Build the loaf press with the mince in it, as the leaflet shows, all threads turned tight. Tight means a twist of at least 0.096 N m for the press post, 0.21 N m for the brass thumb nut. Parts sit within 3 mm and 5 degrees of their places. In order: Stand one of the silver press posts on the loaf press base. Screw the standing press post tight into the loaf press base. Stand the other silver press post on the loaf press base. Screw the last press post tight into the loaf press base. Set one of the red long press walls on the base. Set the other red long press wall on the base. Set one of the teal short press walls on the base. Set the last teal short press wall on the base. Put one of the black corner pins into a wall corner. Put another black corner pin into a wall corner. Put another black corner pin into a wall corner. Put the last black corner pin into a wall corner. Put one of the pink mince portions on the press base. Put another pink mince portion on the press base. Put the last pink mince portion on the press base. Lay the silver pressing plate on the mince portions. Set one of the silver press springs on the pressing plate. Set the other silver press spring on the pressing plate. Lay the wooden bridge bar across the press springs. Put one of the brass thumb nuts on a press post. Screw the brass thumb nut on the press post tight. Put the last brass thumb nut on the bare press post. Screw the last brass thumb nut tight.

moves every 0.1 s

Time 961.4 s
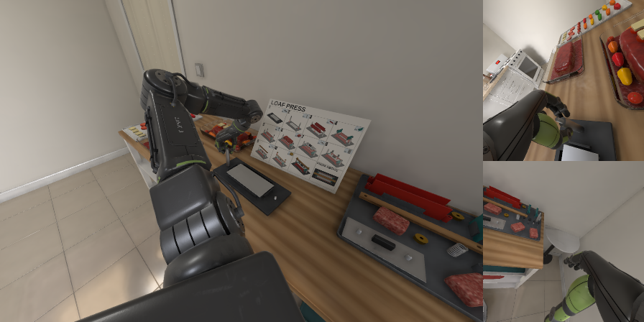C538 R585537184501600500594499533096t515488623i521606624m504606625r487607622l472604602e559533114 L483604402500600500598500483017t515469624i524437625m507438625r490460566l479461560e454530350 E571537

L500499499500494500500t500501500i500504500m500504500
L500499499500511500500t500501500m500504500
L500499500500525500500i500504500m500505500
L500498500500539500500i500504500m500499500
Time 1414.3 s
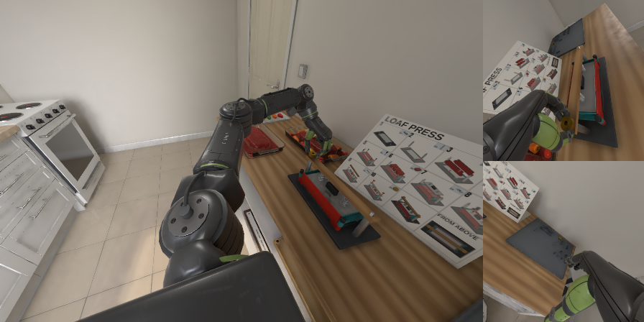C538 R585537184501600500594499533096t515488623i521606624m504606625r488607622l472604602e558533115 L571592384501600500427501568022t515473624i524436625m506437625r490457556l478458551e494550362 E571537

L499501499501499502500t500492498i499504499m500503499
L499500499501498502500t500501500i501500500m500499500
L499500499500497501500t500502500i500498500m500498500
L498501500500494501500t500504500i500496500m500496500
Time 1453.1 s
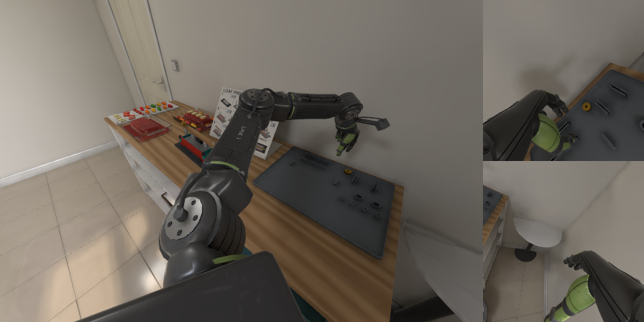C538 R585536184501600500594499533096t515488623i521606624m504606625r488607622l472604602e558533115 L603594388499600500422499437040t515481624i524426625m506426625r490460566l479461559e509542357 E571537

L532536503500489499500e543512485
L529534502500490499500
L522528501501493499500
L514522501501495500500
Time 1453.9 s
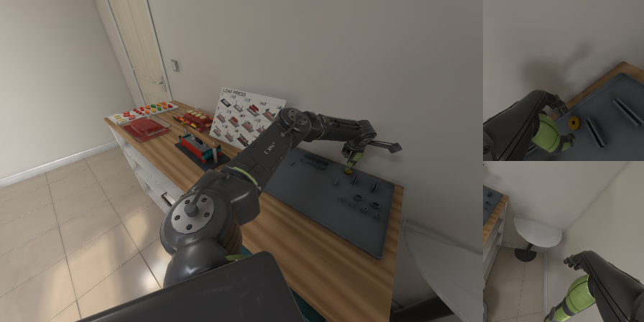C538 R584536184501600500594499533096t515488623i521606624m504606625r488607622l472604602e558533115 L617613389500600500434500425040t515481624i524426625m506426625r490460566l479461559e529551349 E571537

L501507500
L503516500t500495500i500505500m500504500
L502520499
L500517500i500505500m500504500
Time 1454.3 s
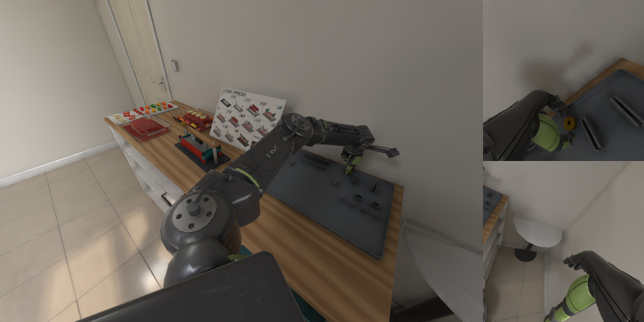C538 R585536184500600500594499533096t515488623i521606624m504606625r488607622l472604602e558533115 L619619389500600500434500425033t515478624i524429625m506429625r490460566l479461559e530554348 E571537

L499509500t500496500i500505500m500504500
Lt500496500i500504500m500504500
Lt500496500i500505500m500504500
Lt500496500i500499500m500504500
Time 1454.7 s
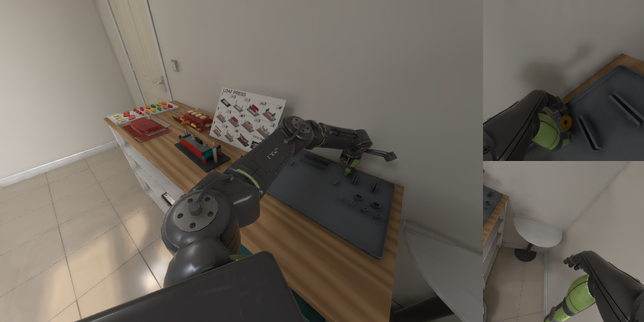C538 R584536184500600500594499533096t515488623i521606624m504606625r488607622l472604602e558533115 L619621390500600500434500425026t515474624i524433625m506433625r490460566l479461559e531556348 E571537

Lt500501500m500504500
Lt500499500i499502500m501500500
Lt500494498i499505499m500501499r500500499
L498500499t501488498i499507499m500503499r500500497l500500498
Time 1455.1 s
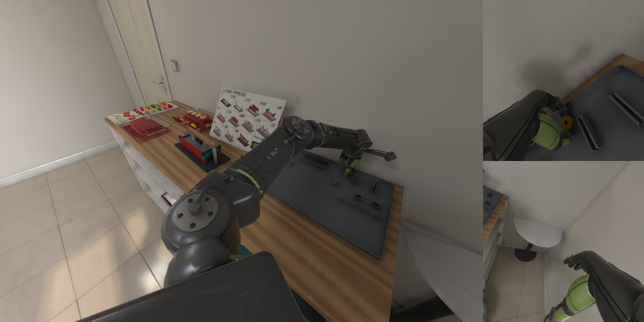C538 R584536184500600500594499533096t515488623i521606624m504606625r488607622l472604602e558533115 L619621390500600500434500425025t515474625i524434626m506435625r490460566l479461559e531556348 E571537

L498500499501499499500t501487497m500505498
Li499506498r500500497l501500497
L499499500500500500500i499507498r500500497
Lr500500497l501499498
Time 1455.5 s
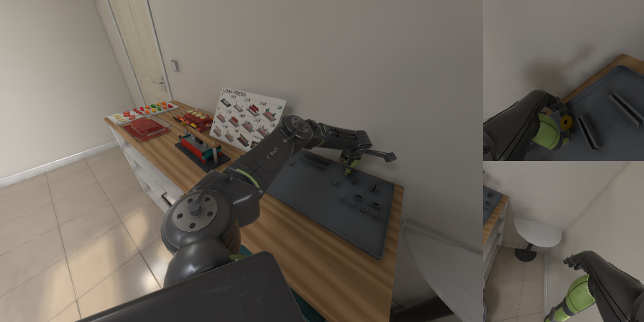C538 R584536184500600500594499533096t515488623i521606624m504606625r488607622l472604602e558533115 L618621389501600501434501425023t515473624i524434625m507435625r490460563l479461557e530555349 E571537

L499499500r500500497l500500498
L499498500
L498490500r500500497l500500498
L496480500500499500500
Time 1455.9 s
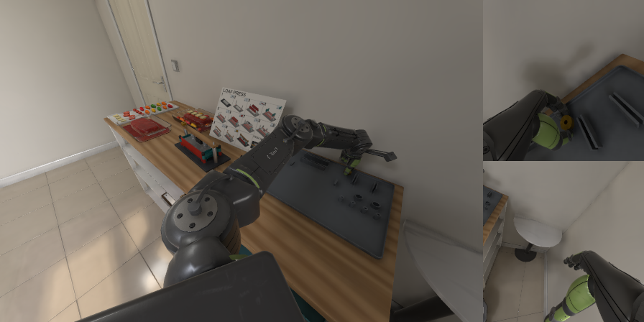C538 R584536184500600500594500533096t515488623i521606624m504606625r488607622l472604602e558533115 L618621389500600500434500425023t515473624i524434625m507435625r490460560l479460554e530555349 E571537

L486470500500495500500
L473463501500491500500r500499498l500499498
L460460502500487499500
L451463502500484500500
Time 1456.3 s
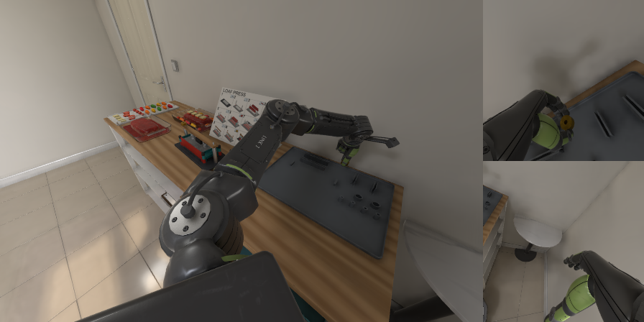C538 R584536184500600500594500533096t515488623i521606624m504606625r488607622l472604602e558533115 L610608390500600501441501419023t515473624i524434625m507435625r491459557l479459552e519545354 E571537

L446467502499482500500r499499499l500499499e454487515
L445469502499481500500e456495513
L445471502499481501500
L445471502500481501500r500498500
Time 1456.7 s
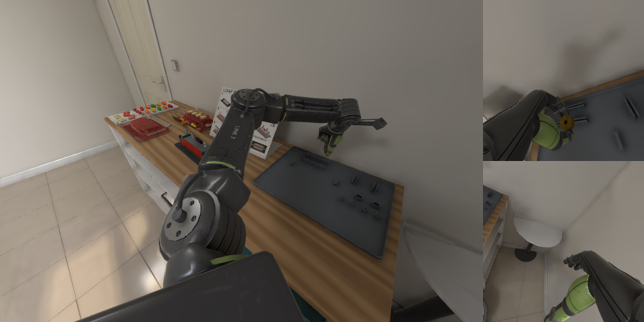C538 R585536184500600500594499533096t515488623i521606624m504606625r488607622l472604602e558533115 L585592391501600500468501405023t515473624i524434625m507435625r490458556l478458551e500541359 E571537

L445472502500482501500
L448474502499482500500
L456479502499485500500
L467485501499489501500
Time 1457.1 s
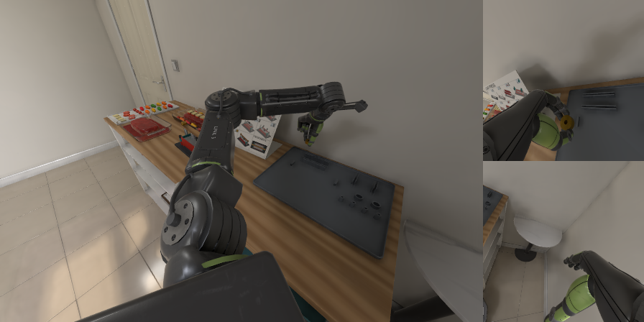C538 R585536184500600500594499533096t515488623i521606624m504606625r488607622l472604602e559533115 L564582392501600500493501400023t515473624i524434625m507435625r490457556l478458551e485543361 E571537

L482491500500494502500
L494496500500498501500
L500499499
hold
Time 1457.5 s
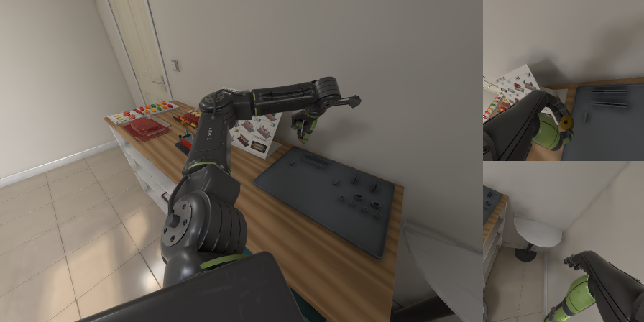C538 R585536184500600500594499533096t515488623i521606624m504606625r488607622l472604602e558533115 L559580392500600500498500400023t515473624i524434625m507435625r490457556l478458551e482544361 E571537

hold
hold
B500500503
B500501514
B500501529
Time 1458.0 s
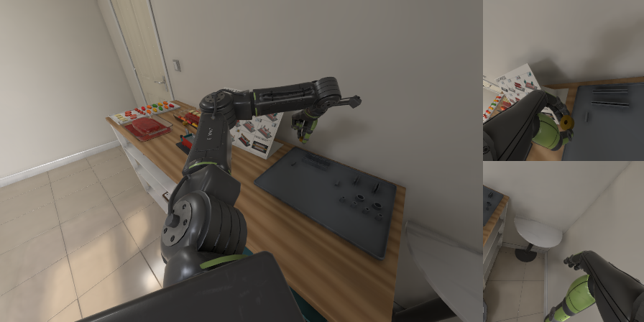C538 R585536184501600500594499533096t515488623i521606624m504606625r487607622l472604602e558533115 L559580392500600500498500400023t515473624i524434625m507435625r490457556l478458551e482544361 E571537

B500502543
B500503555
B500504564
B500504570
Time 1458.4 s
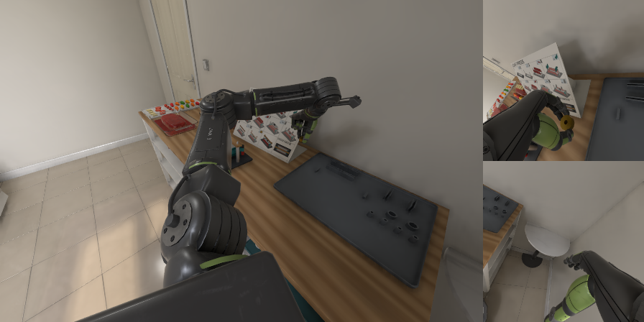C538 R585536184500600500594499533096t515488623i521606624m504606625r488607622l472604602e558533115 L559580392500600500498500400023t515473624i524434625m507435625r490457556l478458551e482544361 E571537

B500504573
Lt502488497m499505498 B500503572
B500503568
B500503561
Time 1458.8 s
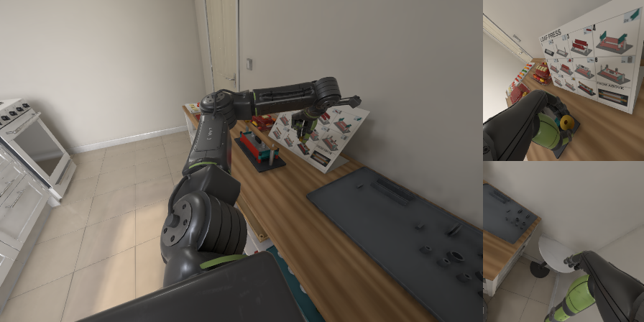C538 R585536184500600500594500533096t515488623i521606624m504606625r488607622l472604602e558533115 L559581392500600500498500400023t515473624i524434625m506436625r490457556l478458551e482544361 E571537

B501503551
B501502538
B500501523
B500501509
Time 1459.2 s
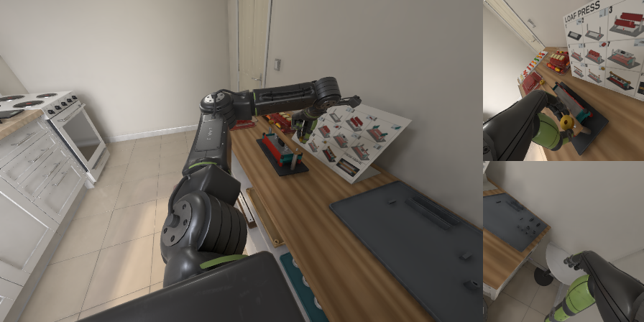C538 R585536184500600500594500533096t515488623i521606624m504606625r488607622l472604602e558533114 L559581392500600500498500400023t515473624i524434625m506436625r490457556l478458551e482544361 E571537

hold
hold
hold
hold
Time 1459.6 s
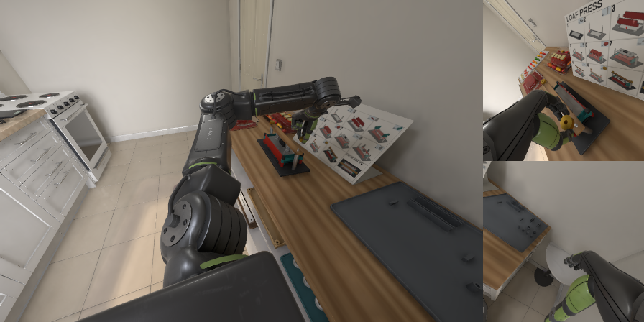C538 R585536184500600500594499533096t515488623i521606624m504606625r488607622l472604602e558533115 L559580392500600500498500400023t515473624i524434625m506436625r490457556l478458551e482544361 E571537

L497505500
L495512500500499500500
L496516500
L498515499
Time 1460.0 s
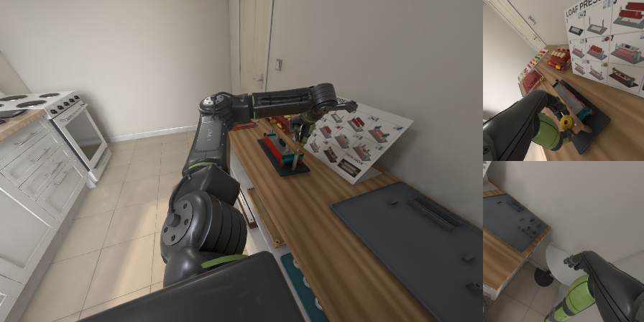C538 R585536184501600500594499533096t515488623i521606624m504606625r488607622l472604602e558533115 L558584392500600500499500400023t515473624i524434625m506436625r490457556l478458551e481546362 E571537

L499509499
hold
hold
hold
L500501503
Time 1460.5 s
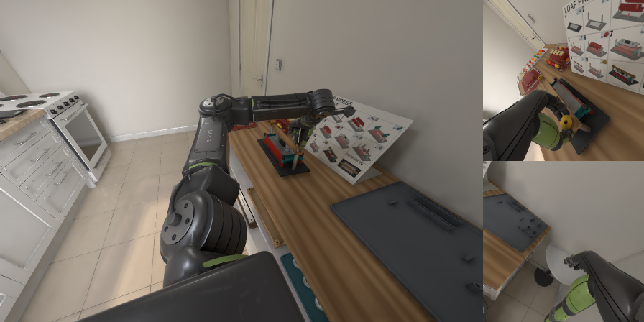C538 R585536184501600500594499533096t515488623i521606624m504606625r488607622l472604602e558533115 L558588392500600500499500400023t515473624i524434625m506436625r490457556l478458551e481547362 E571537

L500503506
L500505505
L499506501
L499505499t500488497m500504499
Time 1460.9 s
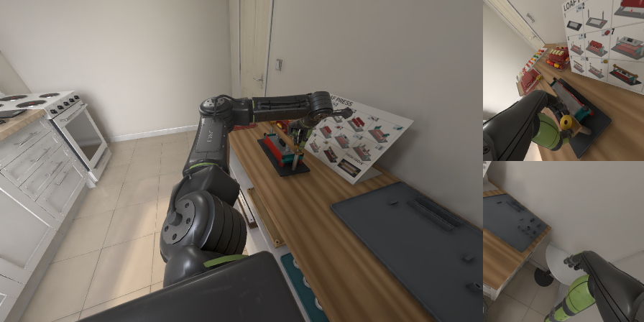C538 R585536184501600500594499533096t515488623i521606624m504606625r488607622l472604602e558533115 L558590394500600500499500400023t515473624i524434625m506436625r490457556l478458551e481547362 E571537

L500504499
L500504499
L499504499
hold
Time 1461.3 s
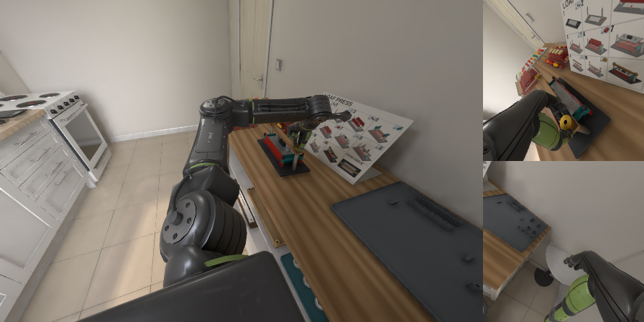C538 R585536184501600500594499533096t515488623i521606624m504606625r488607622l472604602e558533115 L558592394500600500499500400023t514472624i524434625m506435625r490457556l478458551e481548362 E571537

hold
hold
L500501499500514500500t502485496i499510498m500507498
L499501499500529500500t502484495m500507497
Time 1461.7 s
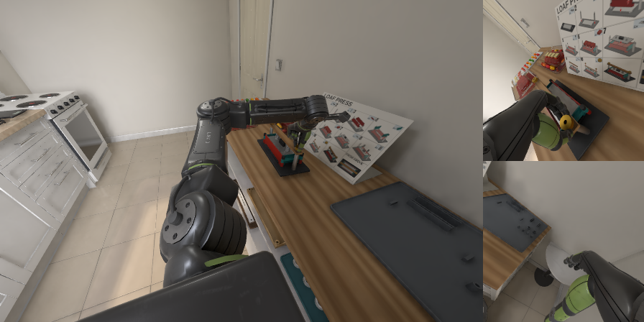C538 R585536184500600500594499533096t515488623i521606624m504606625r488607622l472604602e558533115 L558592395500600500485500401022t514472624i524434626m506435625r490457556l478458551e479549362 E571537

L499502499499542500500i499510497
L499502499499550501500m500507497
L499502498500551501500
L499502498500549500500
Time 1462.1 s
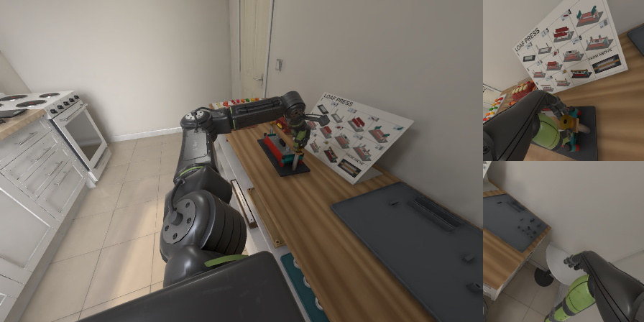C538 R585536184501600500594499533096t515488623i521606624m504606625r488607622l472604602e559533115 L558592394500600500431500427022t515471624i524433625m506435625r490457556l478458551e467556361 E571537

L499502499499547500500
L498502499499546501500
L498503498499546501500
L498503498499547501500e520487502
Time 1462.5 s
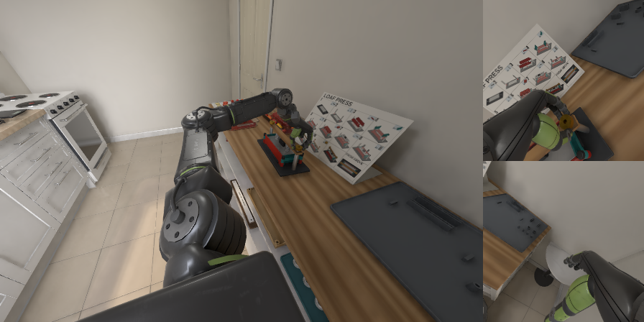C538 R585536184501600500594499533096t515488623i521606624m504606625r488607622l472604602e558533115 L558592395500600499400500495022t514471624i524433625m506435625r490457556l478458551e468556361 E571537

L497502499500547501500
L497502499500544501500e537491505
L497503498499539501500
L497503498499528501500
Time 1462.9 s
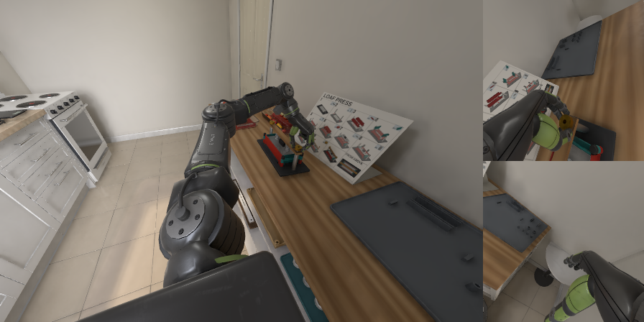C538 R585536184500600500594499533096t515488623i521606624m504606625r488607622l472604602e558533115 L558592395501600500415501553022t514471624i524434625m506435625r490457556l478458551e482552362 E571537

Lt504485496i498511497m500509497
hold
L496502498500501501500
hold
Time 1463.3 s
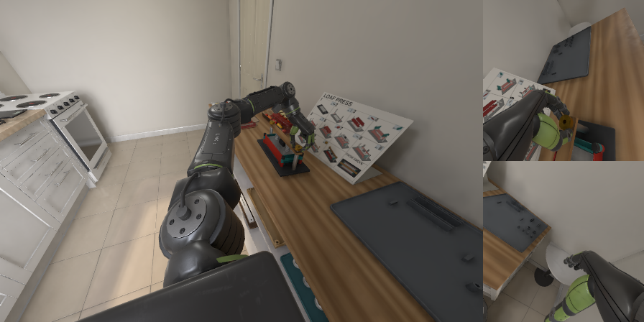C538 R585536184500600500594499533096t515488623i521606624m504606625r488607622l472604602e558533115 L558592395501600500419501558022t514471624i524434625m506435624r490457556l478458551e485551362 E571537

Lt504486496m500508498
L499502499500499501500t502493499i499505499m500504499
L502503499500498501500t500501500i500499500m500499500
L503503499500497501500t500502500i500497500m500497500
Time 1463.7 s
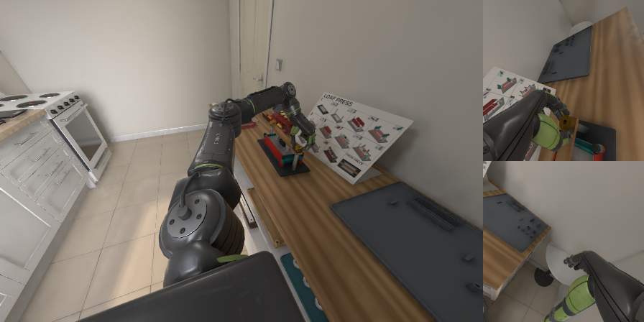C538 R585536184501600500594499533096t515488623i521606624m504606625r488607622l472604602e559533115 L559592395500600499417501556025t514473624i524433625m506434624r490457556l478458551e486551362 E571537

L502502499500496500500t500503500i500495500m500495500
L501500499501488500500t500503500i500495500m500496500
L500499500501476500500i500497500
L499498500501466499500
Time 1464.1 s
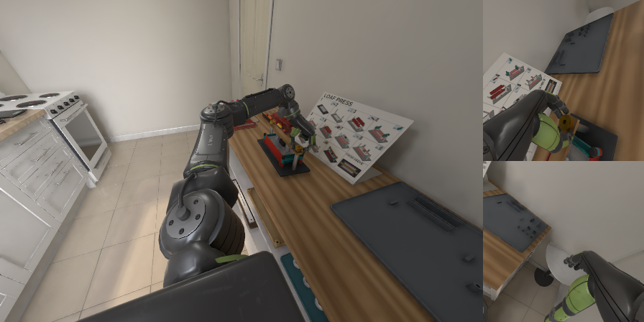C538 R585536184500600500594500533096t515488623i521606624m504606625r488607622l472604602e558533114 L560593395499600500406499534033t514477624i524428625m506430625r490457556l478458551e480552362 E571537

L498497499501459499500
L498497499500455499500t500501500m500499500r500501501l500500501
L500498499500455499500r500502503l500501504
L500498499500455499500t501502500m501498500r500503504l500501503
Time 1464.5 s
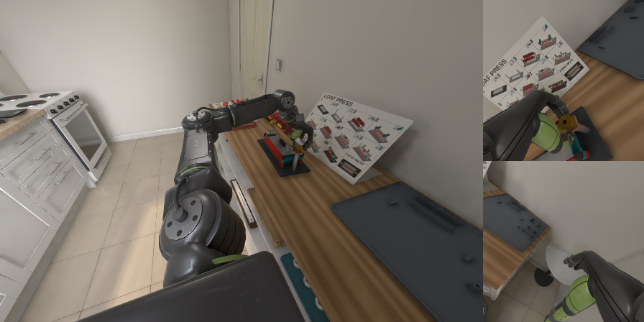C538 R585536184501600500594499533096t515488623i521606624m504606625r488607622l472604602e559533115 L559593395499600500403499478034t514477624i524428625m506429625r490458557l478459552e468556361 E571537

L500498499501454499500m501499501r500502506l501502505
L500499499501454499500r500500504l500501503
L500499498500452499500r500500504l500500503
L499498498500448500500l500500502e525486503
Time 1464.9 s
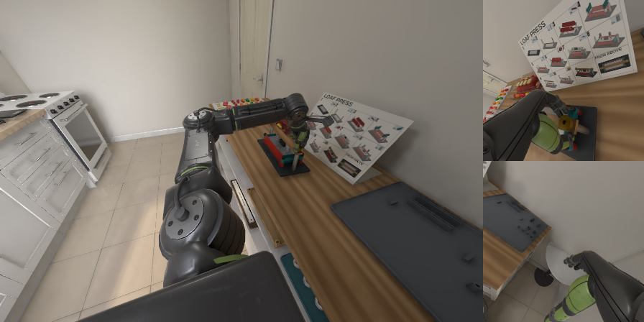C538 R585536184501600500594499533096t515488623i521606624m504606625r488607622l472604602e559533115 L559593394501600499448500415035t515479624i524428625m507428626r490460564l478460557e469556361 E571537

L500498499500445500500r500500502
L500497499501444500500r500500502l501500501
L499500498501443500500l501500501e548479499
L500499499500443500500
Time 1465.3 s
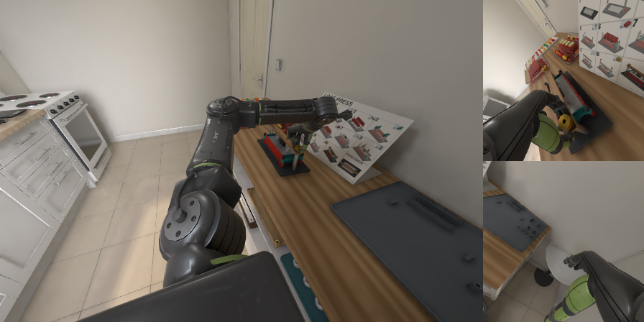C538 R585536184501600500594499533096t515488623i521606624m504606625r488607622l472604602e558532115 L558593394501600501527500404035t515479624i524428625m507428626r490460566l479460559e485548362 E571537

L499498499500444501500
L499499497500443501500l500501501e553492490
L500499498500447500500t500496500i500505500m500506500e548489487
L500499498500456500500e541486485
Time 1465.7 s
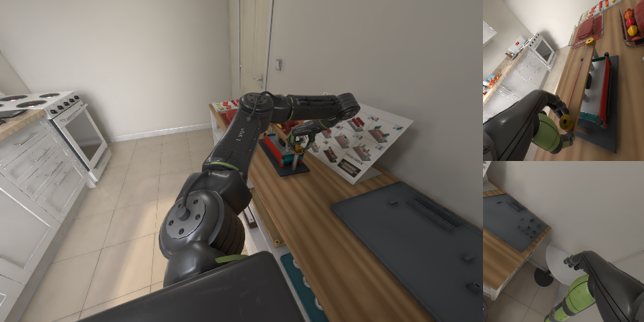C538 R585536184501600500594499533096t515488623i521606624m504606625r488607622l472604602e558533115 L558593394500600500588500453031t515477624i524430625m507431626r490460566l479461560e507544358 E571537

L499498499501469500500t500496500i500505500m500506500e529488487
Lt500497500i500505500m500506500
Lt500497500i499500500m500506500
L499499499t500499500m500501499
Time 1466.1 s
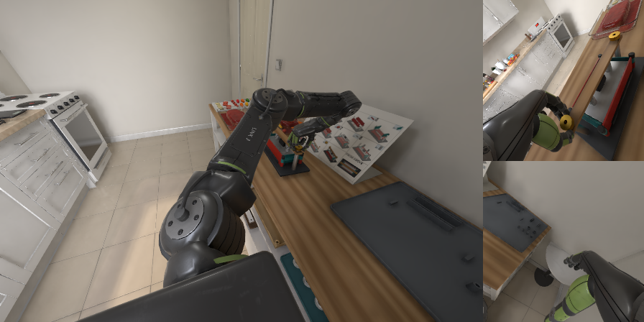C538 R585536184501600500594499533096t515488623i521606624m504606625r488607622l472604602e558533115 L558593394500600500596500471025t515475624i524433626m507437626r490460566l479461560e514540355 E571537

Lt500495499i499503499m500502498r500500499l500500499
Lt501488497i500507498m499505497r500500497l501500498
Ll501500497
L499498499500506500500t501489497i499507498m500506498r500500497
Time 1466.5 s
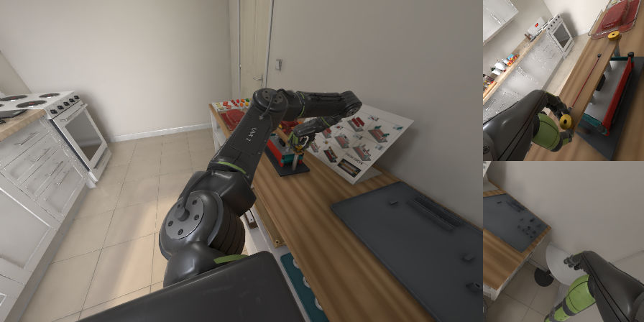C538 R585536184500600500594499533096t515488623i521606624m504606625r488607622l472604602e558533115 L558593394500600500596500470023t515473624i524434625m506436625r490460564l479461558e514540355 E571537

L499497500500519500500t501489497m500506498r500500497l501500497
L498496500500532500500t500489497i499508498r500500497
L498496501499545500500t500488497m500506498r500500497l500500498e460494510
L499497501499553500500t500486496m500507497r500500497l500500498e453498510
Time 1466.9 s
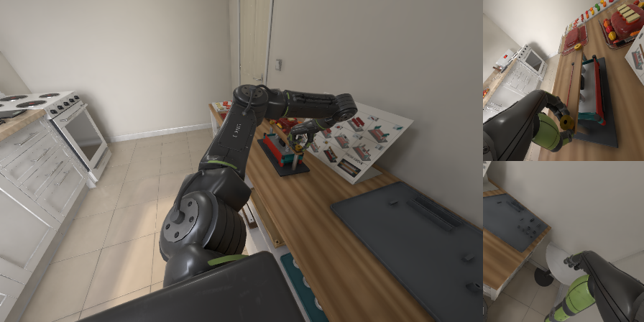C538 R585536184500600500594500533096t515488623i521606624m504606625r488607622l472604602e558533115 L558593394500600500566500425022t515473624i524435625m506437625r490460560l479461554e503539358 E571537

L500497500499557500500t501484496i499508498m500508497l500499498
L500497500500557500500r500499498l500499498e448525510
L501498501500556500500
L500498501500556500500i498509498r499499498l500499499
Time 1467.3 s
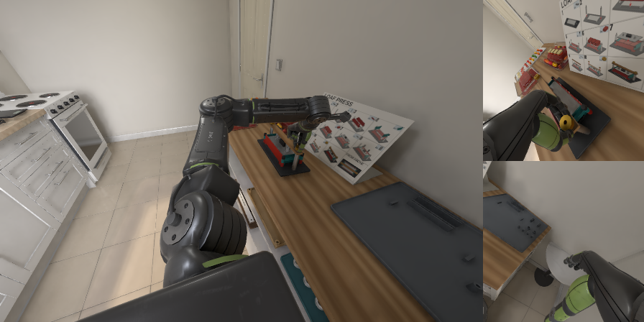C538 R585536184501600500594499533096t515488623i521606624m504606625r488607622l472604602e559533115 L558593395500600500498500400022t515473624i524435625m506437625r491459558l479460552e481547362 E571537

L501498501500555500500
L501498501500553500500
L501498500500550500500t501483495i499508498m500506497r500498499l500499499
L502499500500547500500
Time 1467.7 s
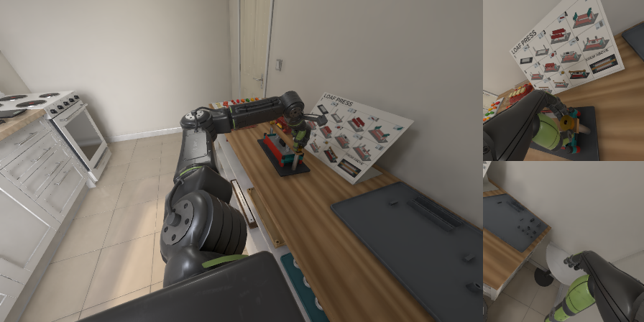C538 R585536184501600500594499533096t515488623i521606624m504606625r488607622l472604602e559533115 L559593395500600500422500438022t516474624i524435625m506438625r490458556l478459551e467556360 E571537

L502499500500546500500
L502499500500545501500
L502499500500545501500
L502499500499547501500
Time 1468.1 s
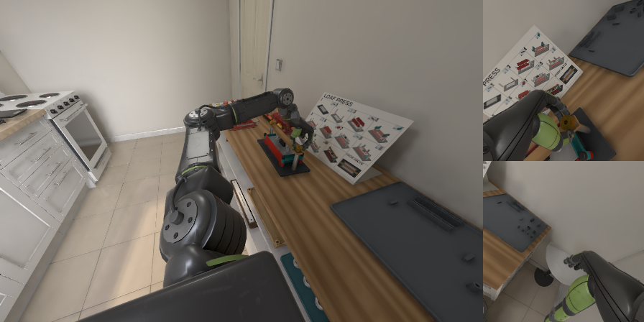C538 R585536184501600500594499533096t515488623i521606624m504606625r488607622l472604602e559533115 L559592395500600500400500491022t516474624i524435625m507438625r490457556l478458551e470555361 E571537

L502499499499547501500
L502499498500544501500
L502499498500538500500
L501499498499524500500
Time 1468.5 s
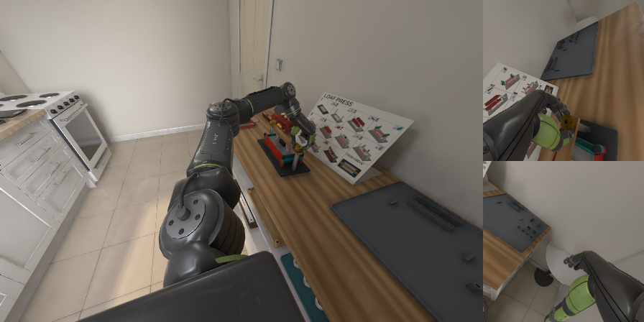C538 R585536184501600500594499533096t515488623i521606624m504606625r488607622l472604602e559533115 L560592395501600500417501556022t517474624i524435626m507438624r490457556l478458551e485551362 E571537

L501499498499510501500
Lt498483495m499504499
hold
Lt498485496i499507498m500504499
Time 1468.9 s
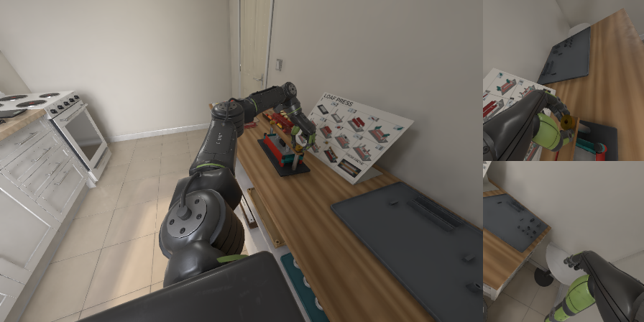C538 R585536184501600500594499533096t515488623i521606624m504606625r488607622l472604602e559533115 L560592395501600499419501559022t516473624i524435626m506438625r490457556l478458551e489550362 E571537

L500500498500499501500t500494499i499503499m500502499
L499500497500498501500t501501500i500499500m501500499
L498500497500497501500t501503500i500497500m500497500
L499500498500495501500t500504500i500495500m500495500
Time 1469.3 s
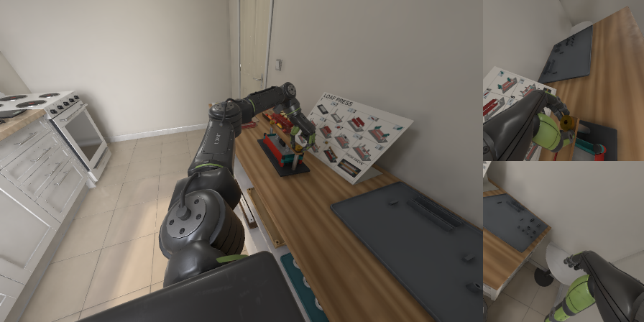C538 R585536184500600500594499533096t515488623i521606624m504606625r488607622l472604602e558533115 L560592395501600500417501556027t517476624i524433626m506436625r490457556l478458551e486551362 E571537

L499499498500486501500t499505500i500494500m500490500r500500503l500500502
L499499499501474500500t499503500m500492500r500501504l500501503
L498498499501464500500t499501500r500503505l501502506
L498498499500458500500t499499500r500502505
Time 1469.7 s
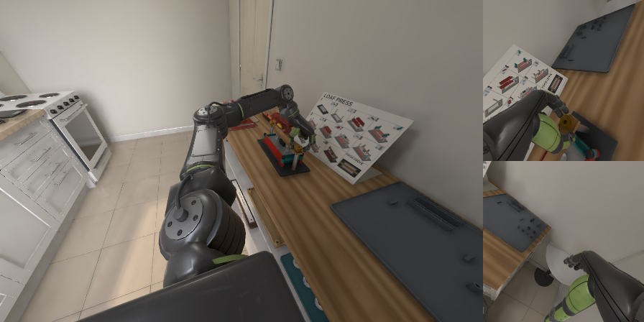C538 R585536184500600500594499533096t515488623i521606624m504606625r488607622l472604602e559533115 L559593395499600500401499517037t516479624i524427626m506427625r490459561l478460555e476553362 E571537

L499498499500455499500r500500504l500500503
L500498499501454499500r500499503l500500502
L501498498501454499500r500500502l500500502
L501498498500454499500r500500502
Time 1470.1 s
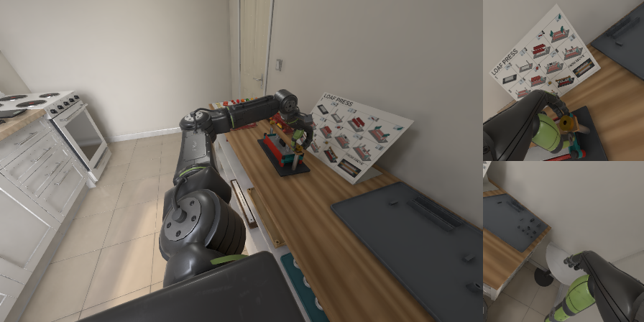C538 R585536184501600500594499533096t515488623i521606624m504606625r488607622l472604602e559533115 L559592395500600500413500451036t515479624i524427626m506427625r490459565l478460559e467557360 E571537

L500499499500454499500
L500499499500451500500r500500501e516489502
L500499499500447500500
L500497500501445500500e537478503
